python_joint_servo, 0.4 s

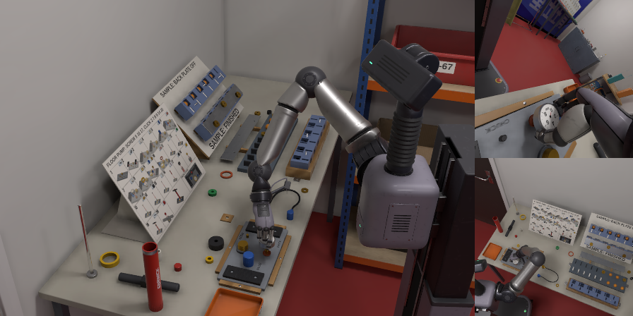R joints 138 35 14 123 -2 -28 -105, 361 -93 69, 0 -2 -100, -14 99 -2, 29, tips 13 10 104, 12 66 105, 5 38 53, -8 36 48. Torso joints 702. Base. Camera 400 1149 1126, 3 -85 -53, -100 -4 0
arm.servo_j([2.413, 0.607, 0.245, 2.142, -0.031, -0.488, -1.840])
arm.gripper.move(0.029)
arm.move_thumb(0.013, 0.010, 0.104)
arm.move_index(0.012, 0.066, 0.105)
arm.move_middle(0.005, 0.038, 0.053)
arm.move_ring(-0.008, 0.036, 0.048)
torso.move(0.702)
base.move(0.000, 0.000, 0.000)

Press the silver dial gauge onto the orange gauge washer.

arm.servo_j([2.388, 0.615, 0.252, 2.140, -0.035, -0.476, -1.850])
arm.gripper.move(0.014)
arm.move_thumb(0.013, 0.020, 0.103)
arm.move_index(0.014, 0.058, 0.104)
